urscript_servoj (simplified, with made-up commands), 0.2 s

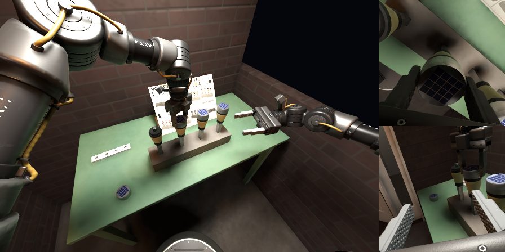R joints 73 61 -86 97 -15 57 -118, 506 -211 291, -10 99 -9, 99 10 3, 80. L joints 119 -6 -131 77 -53 37 -136, 578 31 245, -1 1 -100, 76 -65 -1, 58. Torso joints 700. Base. Camera 131 -2 661, 70 -1 -71, -2 -100 0
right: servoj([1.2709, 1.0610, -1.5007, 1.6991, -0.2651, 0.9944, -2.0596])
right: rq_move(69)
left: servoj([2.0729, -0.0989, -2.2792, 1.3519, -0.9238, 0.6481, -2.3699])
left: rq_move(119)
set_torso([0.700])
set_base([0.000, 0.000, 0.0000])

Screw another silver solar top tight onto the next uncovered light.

left: servoj([2.0725, -0.1002, -2.2802, 1.3495, -0.9239, 0.6496, -2.3711])
left: rq_move(85)
